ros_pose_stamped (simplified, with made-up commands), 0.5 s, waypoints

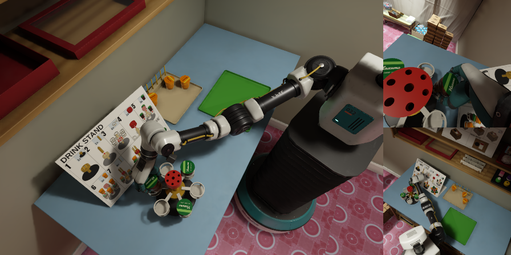R 688 -372 929, -9 20 -98, 100 5 -8, 38, tips 15 18 124, 23 73 125, 6 69 125, -10 43 56, -22 41 51. Base. Camera 773 -82 1745, -38 -38 -84, -71 70 0
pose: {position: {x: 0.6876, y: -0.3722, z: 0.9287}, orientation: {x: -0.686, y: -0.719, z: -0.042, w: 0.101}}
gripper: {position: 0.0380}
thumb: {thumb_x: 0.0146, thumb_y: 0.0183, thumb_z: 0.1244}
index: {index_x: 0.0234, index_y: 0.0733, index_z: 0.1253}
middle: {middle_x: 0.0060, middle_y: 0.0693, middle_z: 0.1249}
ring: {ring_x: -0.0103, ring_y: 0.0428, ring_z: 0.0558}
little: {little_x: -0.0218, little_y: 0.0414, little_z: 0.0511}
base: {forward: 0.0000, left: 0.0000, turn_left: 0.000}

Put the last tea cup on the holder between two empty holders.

pose: {position: {x: 0.6878, y: -0.3721, z: 0.9264}, orientation: {x: -0.686, y: -0.719, z: -0.040, w: 0.103}}
gripper: {position: 0.0378}
thumb: {thumb_x: 0.0146, thumb_y: 0.0173, thumb_z: 0.1240}
index: {index_x: 0.0230, index_y: 0.0744, index_z: 0.1253}
middle: {middle_x: 0.0060, middle_y: 0.0698, middle_z: 0.1248}
ring: {ring_x: -0.0104, ring_y: 0.0431, ring_z: 0.0553}
little: {little_x: -0.0212, little_y: 0.0410, little_z: 0.0516}
base: {forward: 0.0006, left: 0.0000, turn_left: 0.000}
